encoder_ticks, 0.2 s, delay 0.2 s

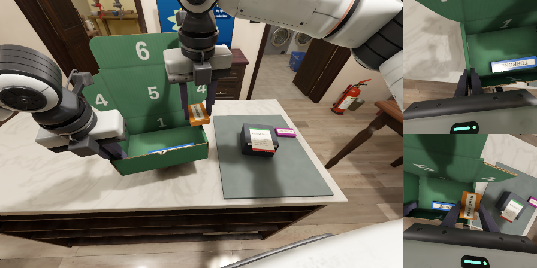R joints 110 27 -88 96 100 -96 71, 471 -90 1094, 16 -1 -99, 0 -100 1, 53. L joints 88 41 -75 121 82 -100 78, 428 142 1014, 24 -1 -97, 0 -100 1, 9. Torso joints 376. Base. Head -14 46. Camera 148 -20 1346, 68 -17 -72, -25 -97 0
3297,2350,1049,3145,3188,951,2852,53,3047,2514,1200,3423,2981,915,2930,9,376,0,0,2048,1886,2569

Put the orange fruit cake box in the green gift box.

3290,2158,1044,2975,3176,966,2871,50,3046,2518,1203,3426,2981,919,2930,0,375,0,0,2048,1888,2569
